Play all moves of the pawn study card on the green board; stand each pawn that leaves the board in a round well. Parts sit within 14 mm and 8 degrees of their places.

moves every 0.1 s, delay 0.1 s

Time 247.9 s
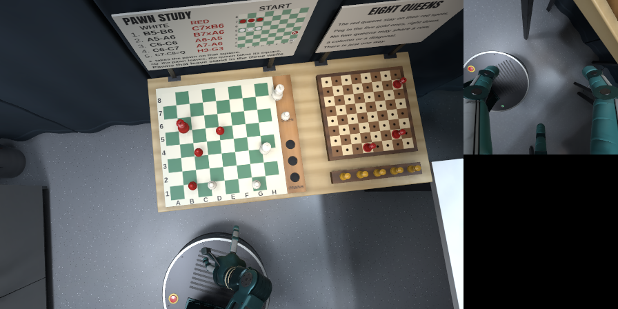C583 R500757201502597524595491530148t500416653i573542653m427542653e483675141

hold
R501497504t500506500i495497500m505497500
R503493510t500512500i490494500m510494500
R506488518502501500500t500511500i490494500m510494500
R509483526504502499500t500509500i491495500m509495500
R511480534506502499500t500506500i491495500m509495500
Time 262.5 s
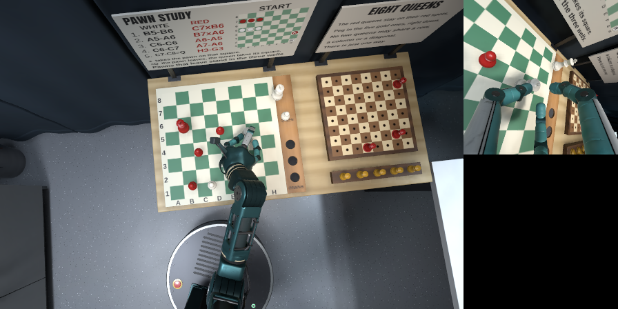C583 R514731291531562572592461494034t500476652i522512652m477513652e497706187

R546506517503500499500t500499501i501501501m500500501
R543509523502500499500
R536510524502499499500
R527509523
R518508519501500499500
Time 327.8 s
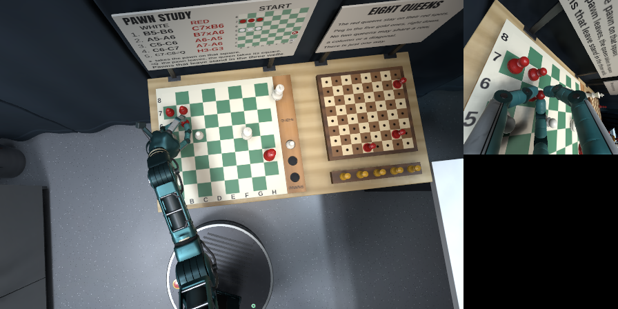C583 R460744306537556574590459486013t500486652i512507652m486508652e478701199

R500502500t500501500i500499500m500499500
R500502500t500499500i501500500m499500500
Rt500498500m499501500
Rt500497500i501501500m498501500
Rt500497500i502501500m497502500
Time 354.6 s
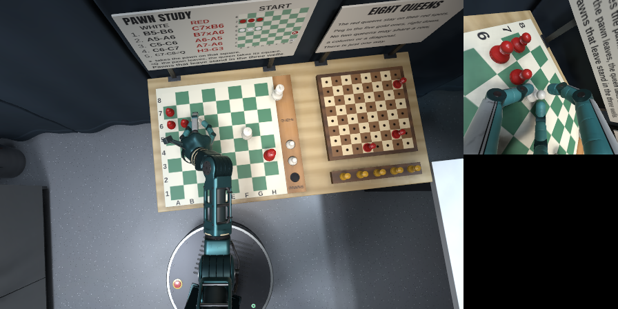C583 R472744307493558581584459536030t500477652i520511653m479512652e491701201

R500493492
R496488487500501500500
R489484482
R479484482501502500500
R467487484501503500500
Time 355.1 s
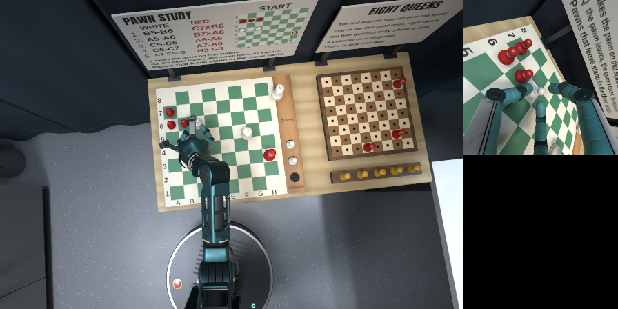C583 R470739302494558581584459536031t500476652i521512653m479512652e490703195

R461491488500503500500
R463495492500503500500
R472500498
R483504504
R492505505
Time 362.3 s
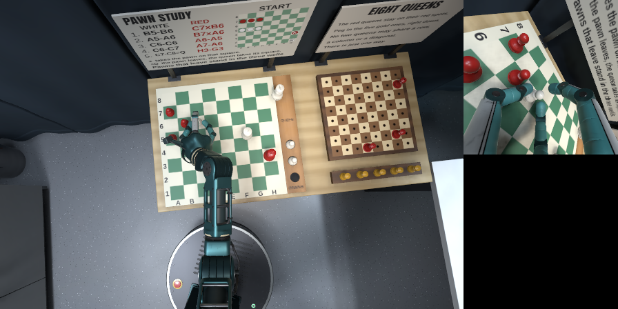C583 R472744308494557582584459535032t500476652i521512652m479512653e491701200

hold
Rt500502500i498499500m503498500
Rt500508500i493496500m505497500
Rt500510500i496497500
Rt500505500i495497500m505497500
Rt500504500i495497500m505497500
Rt500502499i497498498m503498498
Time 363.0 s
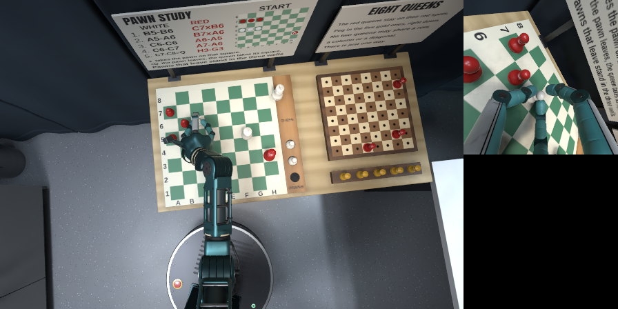C583 R472744307494557582584459535018t500484652i516509653m484509653e491701200

Rt500503499i497498498m504498498
R500497501t500505498i496498498m504497498
R500494502i497498499
R498491505500505500500
R497490509500510500500
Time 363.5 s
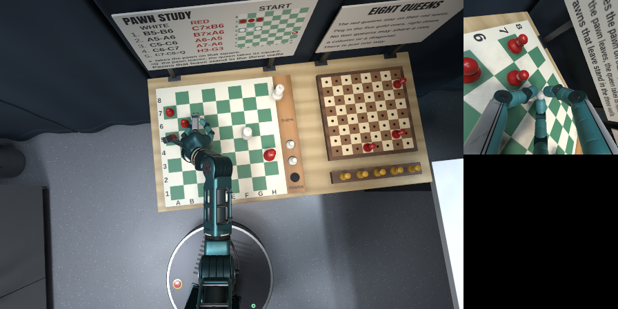C583 R472743308494557582584459535012t500486652i512507651m486508652e491701201

R496492513500513500500
R496495515500516500500
R495499515500517500500
R495502514501516500500
R496506511501513500500
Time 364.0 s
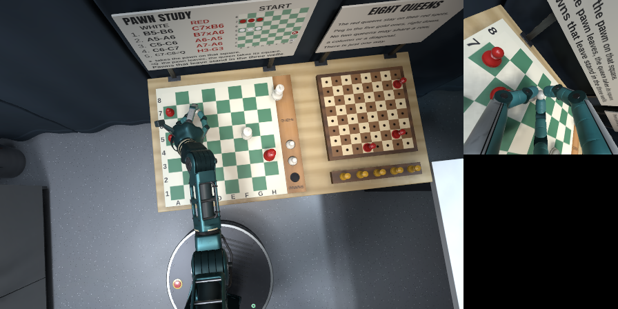C583 R471739315515557581590459512012t500486652i512507652m486508652e486699205

R497509508500510500500
R499509504
R500506501
R501504499500500500500
hold
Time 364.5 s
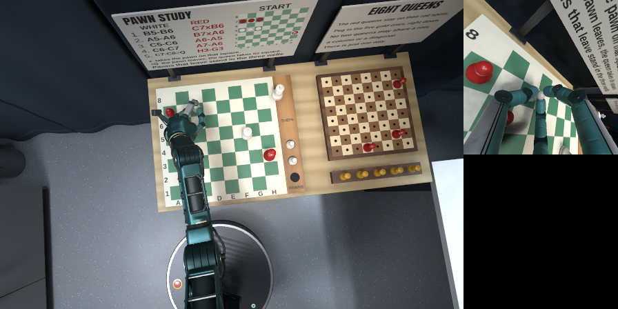C583 R470743318527557578591459499012t500486652i512507652m486508652e483696209

hold
hold
hold
hold
R500501500t500502499i499499499m502499499
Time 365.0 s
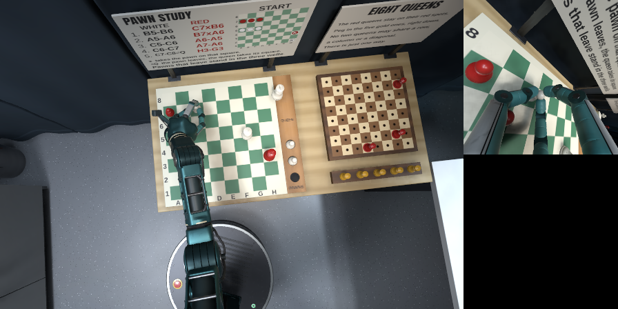C583 R470744318527556578591459498012t500486652i512507652m487508652e483696209

R500502500t500499500i499500500m500500501
Ri501500500m499501500
Rt500498500i501501500m498501500
Rt500498500i502501500m497501500
R500501500t500497500i502501499m497502500
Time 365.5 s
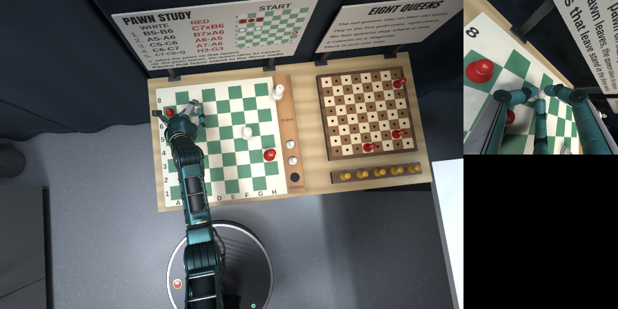C583 R470744318527557578591459499016t500484652i514508652m485508652e483696209

Rt500492500i507504500m493504500
Ri508505500m495503500
Ri505503500
R499498499i501501500
R498493496
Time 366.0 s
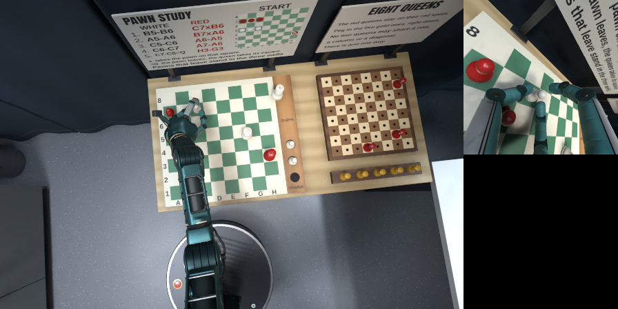C583 R470744318527557578591459499032t500476652i522513652m479512653e483696209

R495488491
R488484486
R479482483500499500500
R468486483500498500500
R461490485
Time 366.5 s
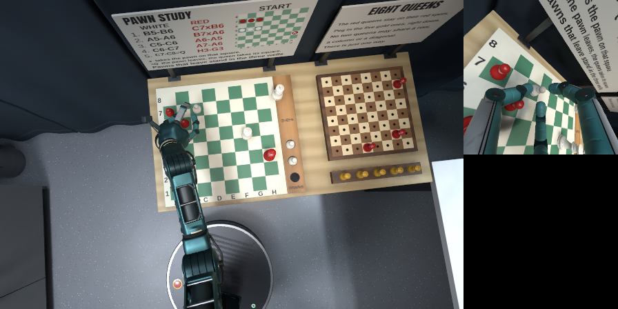C583 R463737311526557578591459500032t500476652i521512652m479512653e482699203

R461495488500499500500
R467499493501498500500
R478504499
R489506504500500500500
R496504504
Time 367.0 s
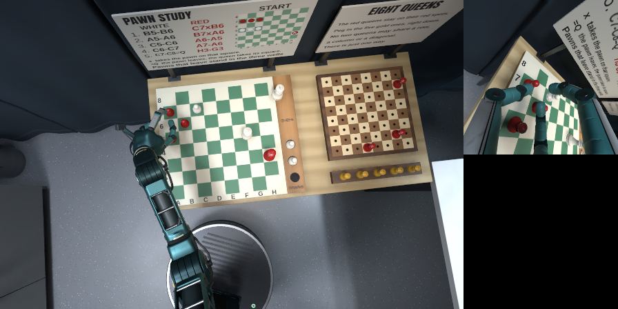C583 R446736308524556579591459501032t500476652i521512652m479512653e475699201

hold
hold
R501501500
R503507506
R504512512
R504513515
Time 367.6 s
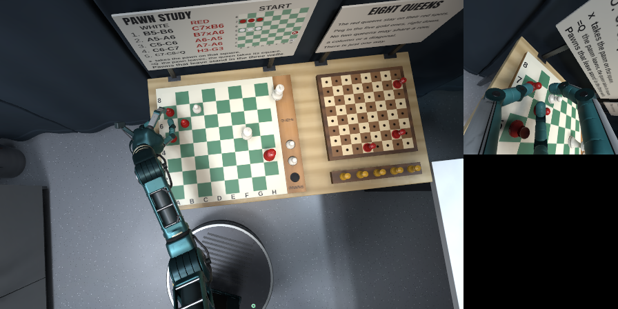C583 R446738309524556579591459501032t500476652i521512652m479512653e474698204

R504512514
R503509509
R502506506
hold
R501500501
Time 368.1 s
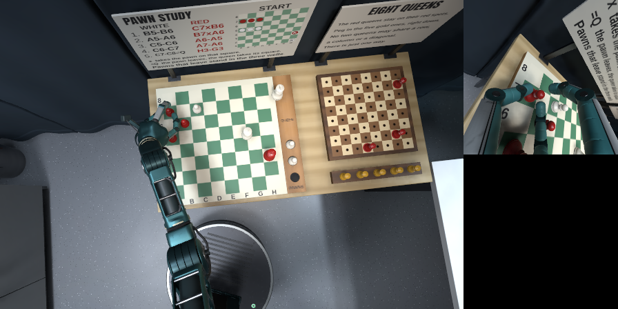C583 R448744315524556579591459501032t500476652i521512652m479512653e474694209

hold
hold
Rt500502501i499499501m503498500
Rt500508501i494496501m505497500
Rt500508500i491495500
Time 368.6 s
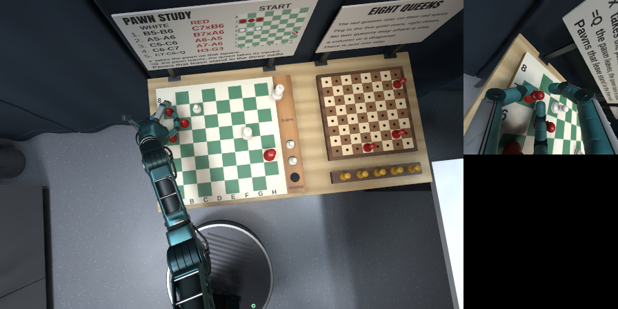C583 R448744316524556579591459501030t500477653i521512653m480511653e474694210

Rt500506500i495497500m505497500
Rt500504500i495497500m505497500
Rt500504498i497498498m504498498
Ri496498497m504498497
R500497500t500505498i495497498m505497497
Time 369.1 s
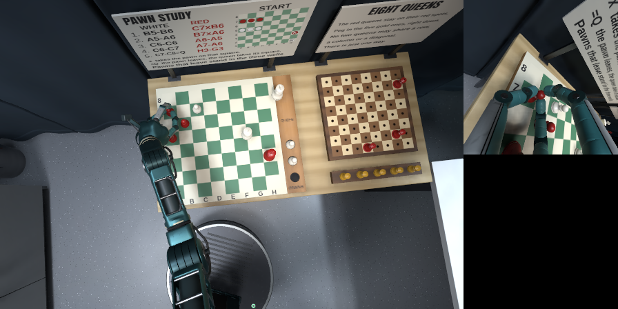C583 R448744316524556579591459501014t500485653i513507652m486508653e474694210

R500494498500499500500i496498499
R501492493500496500500
R502492487500493500500
R504496481500489500500
R505500478500487500500
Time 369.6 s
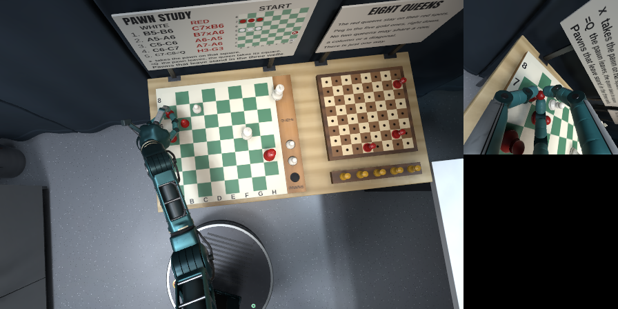C583 R448741312518556581591459509012t500486653i512507652m486508652e476697206

R504504482500489500500
R502506488500493500500
R501507494500497500500
R500507498
hold
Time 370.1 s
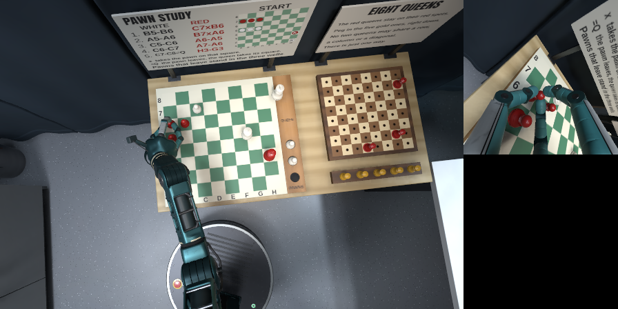C583 R449743305506556582589459522012t500486653i512507652m486508652e481702198

hold
R500501499
hold
Ri498498499m503498499
R500502500t500501500i499499500m501499500
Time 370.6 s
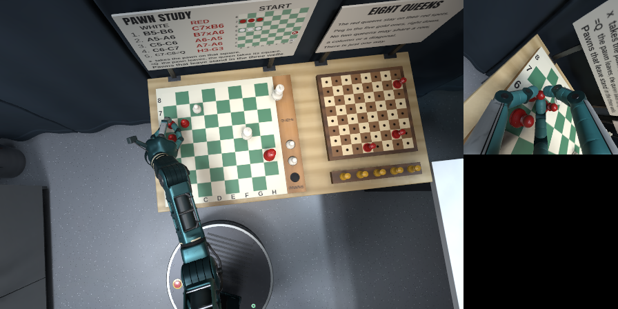C583 R449744304506556582589459521012t500486653i512507652m486508652e481702198

Rt500499500i501500500m499500500
R500502500t500498500m499501500
Rt500498500i501501500m498501500
Rt500497500i502501499m497502500
Rt500493500i505503499m494503500
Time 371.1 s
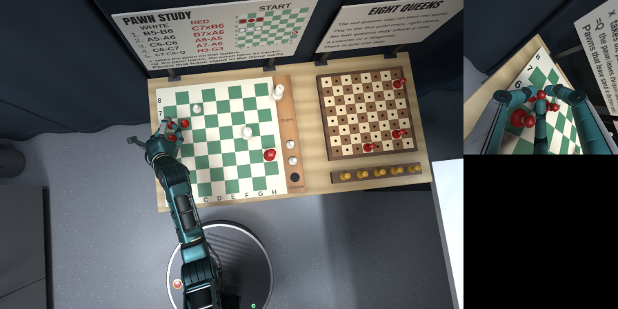C583 R449744304506556582589459521017t500484653i514508653m485509652e481702198

Rt500492500i508505499m492505500
Rm495503500
Ri503502501m499501501
R500499499
R500495495m501499500
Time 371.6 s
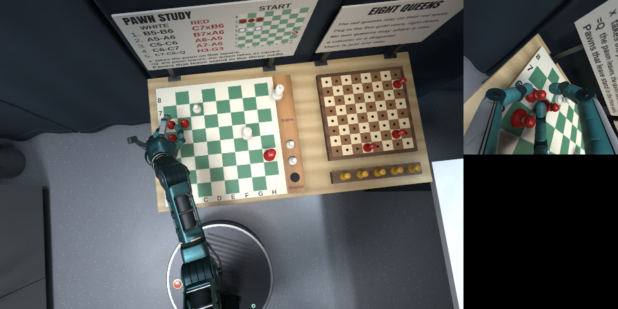C583 R449744304506556582589459521033t500476653i522513652m478513653e481702198

R501490491500501500500
R508484492500504500500
R516480497500508500500
R525483508500511500500
R530488518499514500500
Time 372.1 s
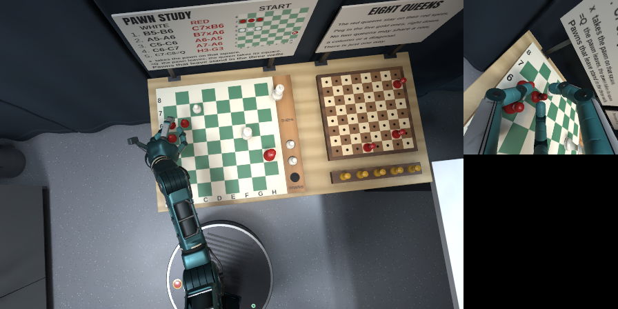C583 R454737302513556582590459514032t500476653i521512653m479512652e482703194

R529493522499513500500
R525497520500510500500
R518502516
R511504511500502500500
R505503506
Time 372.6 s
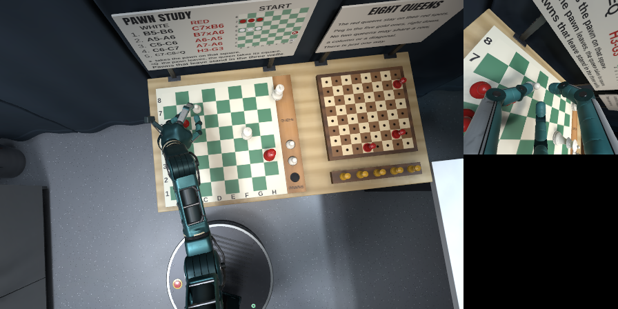C583 R468735312526557578591459499032t500476653i521512653m479512652e483700202

hold
hold
hold
hold
R502507505
R503515510
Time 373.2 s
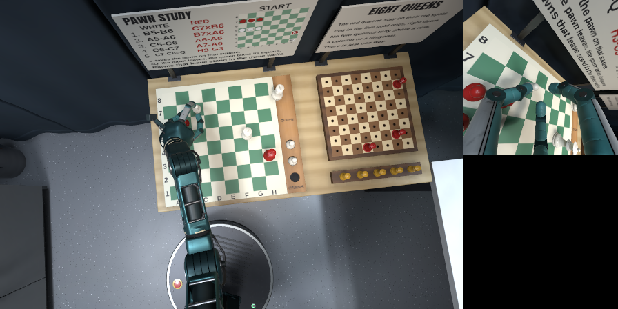C583 R468736313527557578591459499032t500476653i521512653m479512652e483699203

R504516512500500499500
R503514511
R502511508
R502507505
R502503502
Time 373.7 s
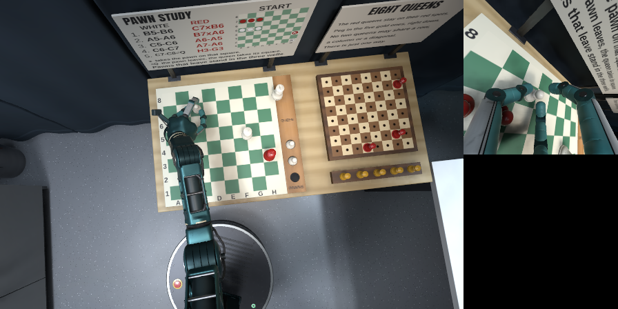C583 R470743319527557578591458498032t500476653i521512653m479512652e483696209

hold
hold
hold
Rt500506500i495497500m505497500
Rm509495500
Rt500506500i495497500m504498500
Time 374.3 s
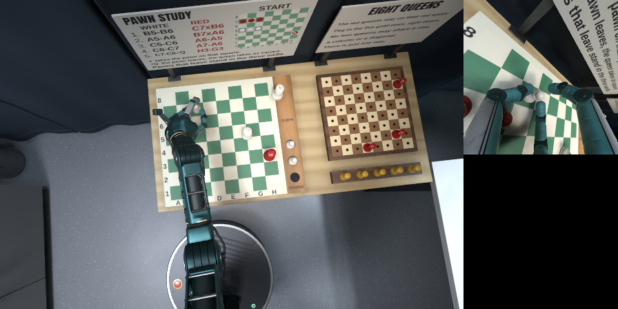C583 R470744319527557578591459498027t500479653i519511653m481511653e483696209

Rt500506500i495497500m505497500
Rt500502499i497499499m502499499
Rt500504498i495497498m505497498
R500499501
R500496501t500504499i496498498m505497498
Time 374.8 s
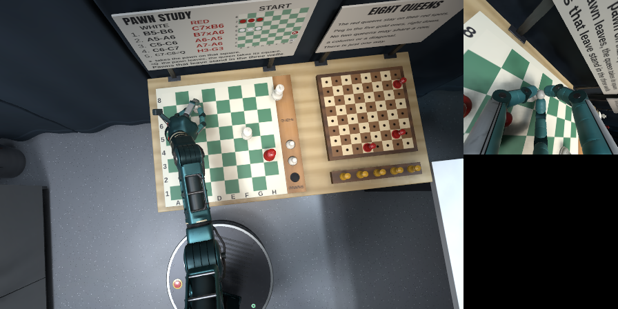C583 R470744319527557578591459498014t500484652i513507652m487508652e483696209

R499493504
R498492508
R497493514i498499499
R497497520
R497502520
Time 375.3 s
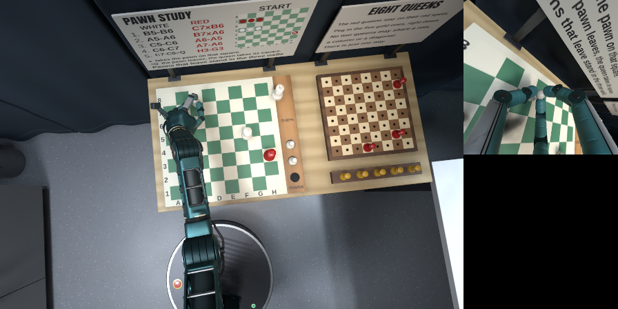C583 R469740324527557578591459498012t500485652i512507651m487507652e482694213

R498506515
R499507508
R500506503
R500504500
hold
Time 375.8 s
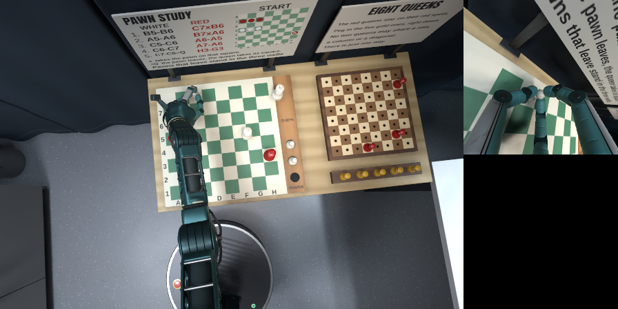C583 R469744329527557578591459498012t500485652i512507652m488507652e481687222

hold
hold
R500501500
hold
hold
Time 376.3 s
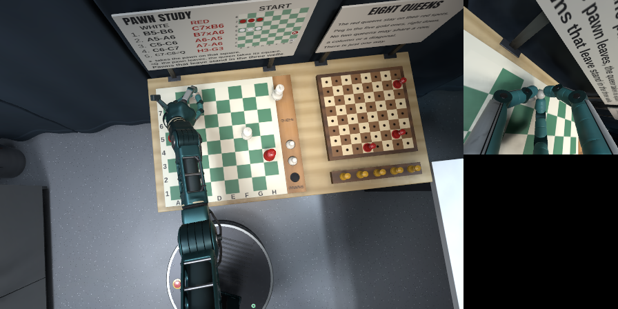C583 R469744329527557578591459498012t500485652i513507652m488507652e481687222

R500502499t500501499i499499499m502499499
Rt500499500i499500500m501500500
R500502500i501500500m499501500
Rt500498500i501501500m498501500
R500501501t500497500i502501500m497502500
R501500503t500497500i502501499m497502500
Rt500497500i502501499
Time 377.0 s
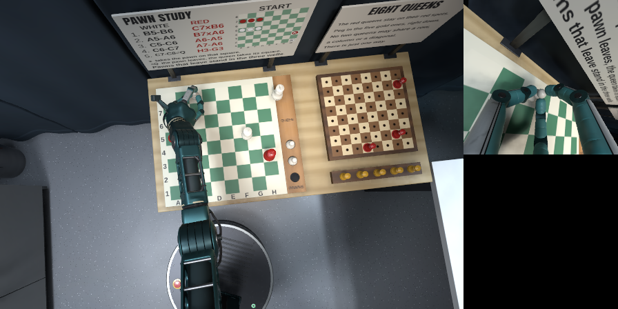C583 R469744329527557578591459499017t500483652i515509652m486508652e481686222

Rm498501500
Ri501501500
Ri501500501
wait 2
Rt500505500i497498500m504498500
R501500500i496498500
Rt500505500i496498500
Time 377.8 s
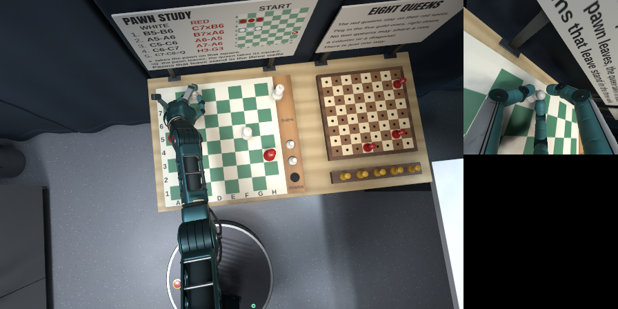C583 R469744330527557578591459498022t500481652i517510652m484509652e481686223

Rt500501500i499500500m501500500
Rt500502498i497498498m504498498
R500499500
R500497499t500504499i496498499m505497498
R500494497
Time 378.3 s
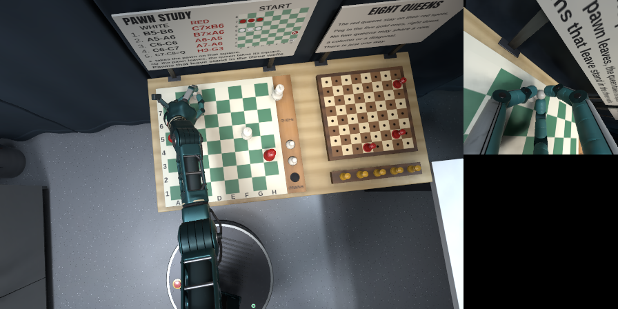C583 R469744330527557578591459498014t500485651i513508651m487508652e481686223

R500490492m503498499
R502489486500501500500
R507489476500502500500
R513489467501503500500
R520492461501504500500
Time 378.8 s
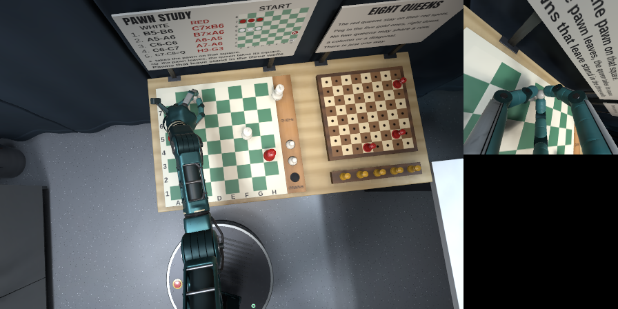C583 R470739324528557577591459498013t500485652i513507652m487507652e482693214

R525494459500504500500
R529495459500505500500
R532497460500506500500
R534498462500506500500
R535499464500506499500
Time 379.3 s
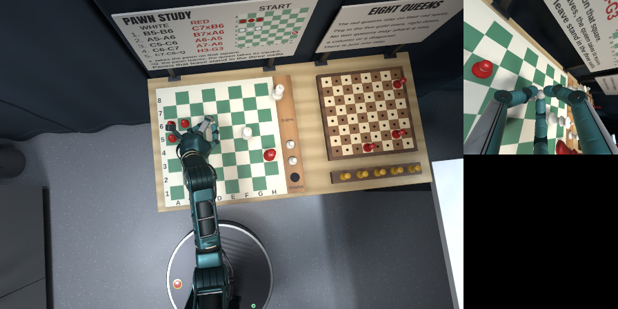C583 R484736301534557575591460490013t500485652i513507652m487507652e488705192

R536500465500507499500
R538500467500507500500
R539501468500507500500
R540501469500506499500
R541502471500506499500
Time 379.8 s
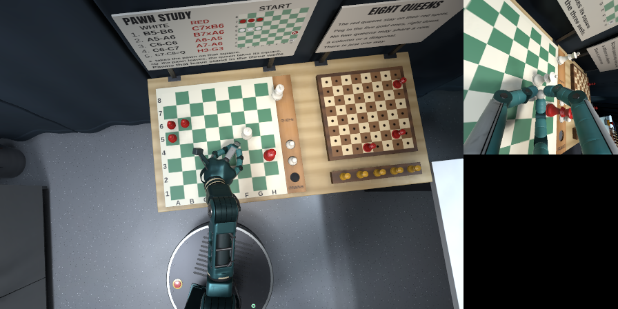C583 R505735282542557571589460480013t500485652i513507652m487507652e492708174

R542502472500506500500
R543503474500506500500
R544504477500506499500
R545506480500506499500
R545506483500505500500
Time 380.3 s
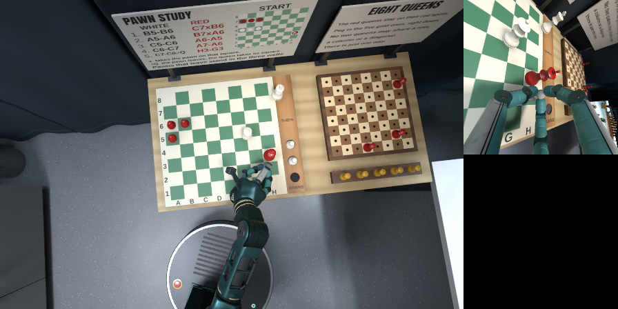C583 R528737267549557566587459471013t500485652i513507652m487507652e491709164

R540507488499504500500
R533507493
R524507497500502499500
R516506500
R510506501
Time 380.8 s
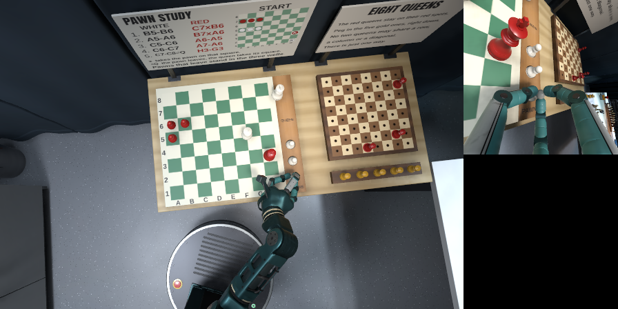C583 R548741261553557563585459466013t500485652i513507652m487507652e493709167

R505506500
hold
hold
R500500500
hold
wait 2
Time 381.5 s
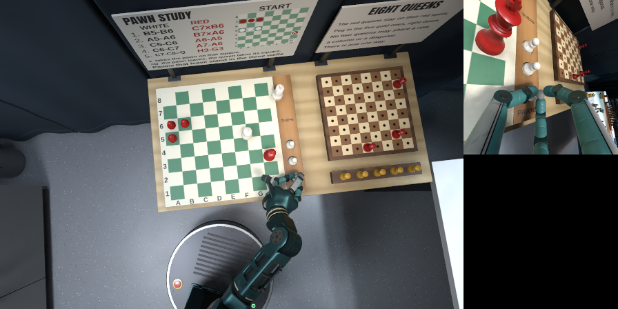C583 R551743262554557563584459465013t500485652i513507652m487507652e494709168

R499501500
R499503500
R499505499
R500505500
R500505500
R500503500
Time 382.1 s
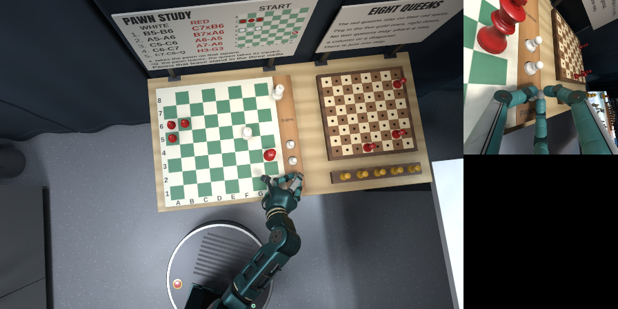C583 R551745262554557563584459465013t500485652i513507652m487507652e494709168

R500502500
hold
hold
R500501500t500502499i498499499m502498499
R500502500t500501500i499500500m501499500
